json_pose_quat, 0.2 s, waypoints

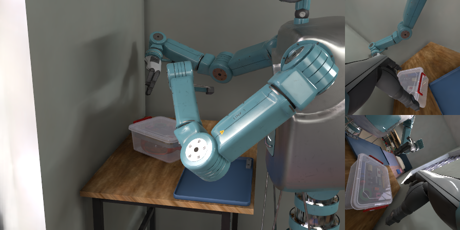R 583 -269 195, 21 33 -92, -28 92 26, 72, tips 15 -12 123, 15 106 124, 7 43 74. L 413 -76 191, 5 -30 -95, -15 94 -31, 70, tips 15 12 123, 15 -102 125, 6 -43 74. Base. Camera 192 1244 598, 19 -94 -30, -98 -20 1
{"right": {"position": [0.583, -0.269, 0.195], "rotation": [0.126, -0.127, 0.972, 0.152], "gripper": 0.072, "thumb": [0.015, -0.012, 0.123], "index": [0.015, 0.106, 0.124], "middle": [0.007, 0.043, 0.074]}, "left": {"position": [0.413, -0.076, 0.191], "rotation": [0.013, -0.078, 0.985, -0.156], "gripper": 0.070, "thumb": [0.015, 0.012, 0.123], "index": [0.015, -0.102, 0.125], "middle": [0.006, -0.043, 0.074]}, "base": [0.000, 0.000, 0.000]}

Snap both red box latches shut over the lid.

{"done": true}
